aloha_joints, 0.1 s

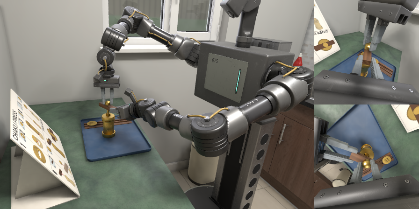R joints 121 32 -127 98 -67 23 -87, 548 -291 183, 0 0 -100, 86 -50 0, 24. L joints 73 3 -94 91 -7 -23 -102, 530 -244 157, 34 -90 -29, -94 -35 0, 23. Torso joints 669. Camera 867 647 577, -49 -78 -38, -86 51 5
[1.271, 0.051, -1.647, 1.594, -0.114, -0.394, -1.783, 0.21, 2.120, 0.554, -2.220, 1.719, -1.168, 0.406, -1.518, 0.22, 0.669]

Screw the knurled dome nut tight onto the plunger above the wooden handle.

[1.272, 0.047, -1.647, 1.587, -0.118, -0.393, -1.781, 0.12, 2.111, 0.559, -2.205, 1.720, -1.181, 0.399, -1.397, 0.16, 0.669]
